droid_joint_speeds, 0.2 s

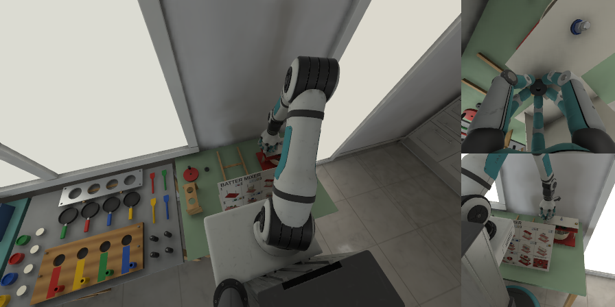R joints 25 42 109 0 29 165, 513 -212 979, 0 0 -100, -98 18 0, 29, tips 0 -23 146, 23 -7 147, 13 18 146, -13 18 147, -22 -5 147. Torso joints 860. Base. Camera 11 165 1795, 54 -16 -83, -28 -96 0

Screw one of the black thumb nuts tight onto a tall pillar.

[0.00, 0.00, 0.00, 0.00, 0.00, -1.37, 0.79, 0.000, -0.014, 0.000, 0.017, -0.006, 0.004, 0.003, 0.011, 0.001, -0.014, 0.012, 0.002, -0.011, -0.005, -0.001, 0.000, 0.000, 0.000, 0.00]
